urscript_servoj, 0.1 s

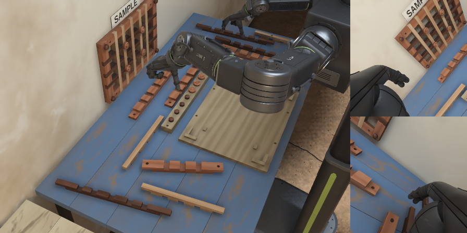R joints 34 54 -50 103 34 -60 46, 540 -276 124, 0 1 -100, 100 0 0, 81, tips 13 -11 103, 20 89 104, 5 90 105, -8 34 56, -18 32 50. L joints 20 109 -26 128 76 -44 43, 424 371 328, 0 1 -100, -100 0 0, 81, tips 13 11 103, 20 -89 104, 5 -89 105, -8 -34 56, -18 -33 50. Torso joints 841. Base. Camera -148 1103 1102, 41 -57 -71, -80 -60 1
servoj([0.6004, 0.9346, -0.8692, 1.7963, 0.5910, -1.0534, 0.7966]) # right
rq_move(0) # right
set_thumb([0.013, -0.011, 0.103]) # right
set_index([0.020, 0.089, 0.104]) # right
set_middle([0.005, 0.090, 0.105]) # right
set_ring([-0.008, 0.034, 0.056]) # right
set_little([-0.018, 0.032, 0.050]) # right
servoj([0.3421, 1.9078, -0.4570, 2.2373, 1.3325, -0.7690, 0.7418]) # left
rq_move(0) # left
set_thumb([0.013, 0.011, 0.103]) # left
set_index([0.020, -0.089, 0.104]) # left
set_middle([0.005, -0.089, 0.105]) # left
set_ring([-0.008, -0.034, 0.056]) # left
set_little([-0.018, -0.033, 0.050]) # left
set_torso([0.841])
set_base([0.000, 0.000, 0.0000])

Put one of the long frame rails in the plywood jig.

servoj([0.6022, 0.9313, -0.8705, 1.8012, 0.5855, -1.0611, 0.8005]) # right
set_thumb([0.013, -0.010, 0.103]) # right
set_index([0.019, 0.089, 0.104]) # right
set_ring([-0.009, 0.034, 0.056]) # right
set_little([-0.017, 0.033, 0.051]) # right
servoj([0.3472, 1.9131, -0.4689, 2.2329, 1.3392, -0.7577, 0.7337]) # left
set_thumb([0.013, 0.010, 0.103]) # left
set_index([0.019, -0.089, 0.104]) # left
set_little([-0.018, -0.033, 0.051]) # left
set_base([0.001, 0.041, 0.0372])
